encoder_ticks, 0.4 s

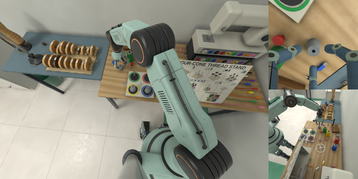R joints -36 54 67 -6 52 -60, 491 377 74, 0 0 -100, -16 99 0, 54, tips 0 -35 147, 30 17 147, -30 17 147. Torso joints 267. Base. Camera 29 216 740, 36 4 -93, 11 -99 0
1639,2668,2807,1981,2643,1366,54,0,-35,147,30,17,147,-30,17,147,267,0,0,2048

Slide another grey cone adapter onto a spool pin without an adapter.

1641,2716,2778,1979,2622,1367,46,0,-32,146,25,15,146,-25,15,146,267,0,0,2048
